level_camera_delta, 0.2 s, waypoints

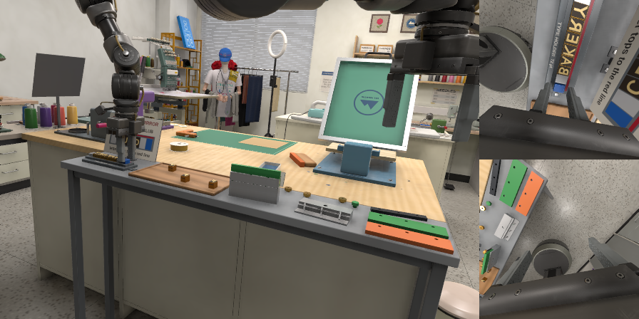R 272 48 486, 0 100 0, 37 0 -93, 110. L -324 257 979, 0 100 0, 42 0 91, 31. Base. Camera 295, 2 24 97, 100 -8 0

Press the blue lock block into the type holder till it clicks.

L500490499500500500500 B500500500
